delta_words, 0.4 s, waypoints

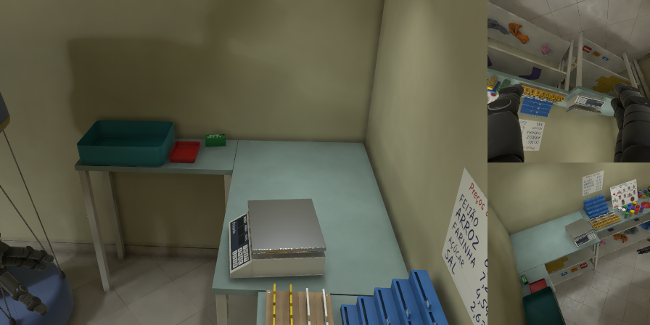R -511 816 848, 65 73 19, -33 5 94, 152, tips 0 -92 177, 15 90 178, -15 90 178. Base. Camera 1048, 0 49 87, 100 1 0

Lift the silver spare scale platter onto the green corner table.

R right 134 down 7 away 97 tipnear 4 ccw 7 tipright 18t500500500 B500500500
